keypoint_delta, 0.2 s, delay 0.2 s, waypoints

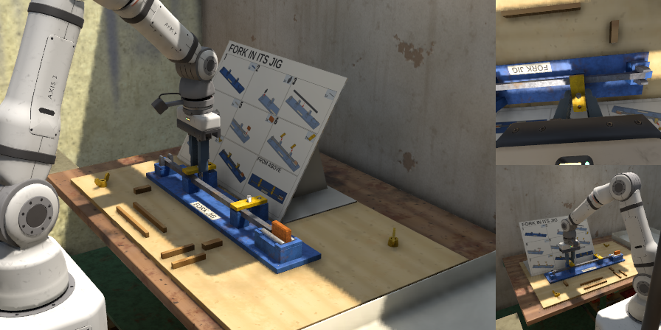R -108 551 1394, -1 100 -1, -55 0 84, 24. Base. Camera 632, 0 37 93, 100 0 0

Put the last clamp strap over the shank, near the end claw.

R500507500487501520513500480 B500500500
